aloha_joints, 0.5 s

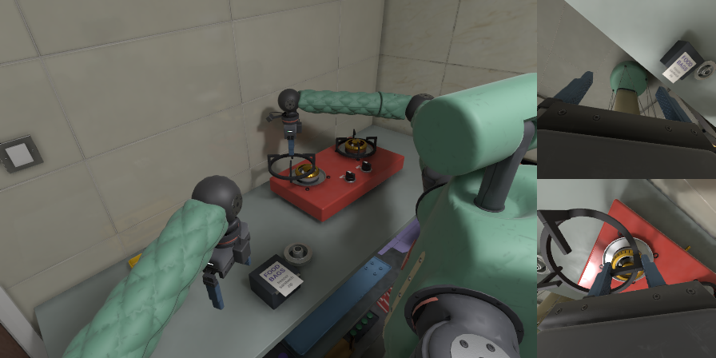R joints 75 84 -68 109 90 -98 6, 638 -605 225, 0 -2 -100, 32 -95 2, 50. L joints 99 51 -78 138 108 -98 89, 486 145 319, 0 0 -100, 0 -100 0, 110. Torso joints 634. Base. Camera 193 521 863, 38 -75 -54, -91 -40 -7
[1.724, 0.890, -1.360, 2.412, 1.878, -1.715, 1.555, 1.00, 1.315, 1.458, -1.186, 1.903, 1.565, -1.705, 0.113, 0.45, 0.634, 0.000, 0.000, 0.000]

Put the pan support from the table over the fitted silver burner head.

[1.723, 0.891, -1.361, 2.410, 1.877, -1.715, 1.551, 1.00, 1.242, 1.575, -1.201, 1.867, 1.575, -1.610, -0.028, 0.36, 0.634, 0.000, 0.000, 0.000]
